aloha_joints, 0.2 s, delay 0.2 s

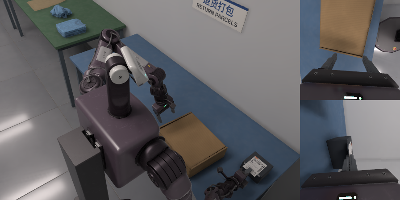R joints 10 34 -45 67 36 4 -41, 624 -314 880, 99 -3 -13, 13 -1 99, 0. L joints 108 48 -124 122 -54 -11 66, 442 153 1010, 24 -14 -96, -97 2 -25, 82. Torso joints 845. Base. Camera -237 -498 2042, 46 55 -70, 78 -62 4
[1.880, 0.845, -2.166, 2.130, -0.934, -0.195, 1.157, 0.74, 0.174, 0.591, -0.791, 1.169, 0.621, 0.066, -0.721, 0.00, 0.845, 0.000, 0.000, 0.000]

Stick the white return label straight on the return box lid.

[1.880, 0.845, -2.166, 2.130, -0.934, -0.195, 1.157, 0.74, 0.172, 0.678, -0.780, 1.302, 0.505, -0.090, -0.715, 0.03, 0.845, 0.000, 0.000, 0.000]
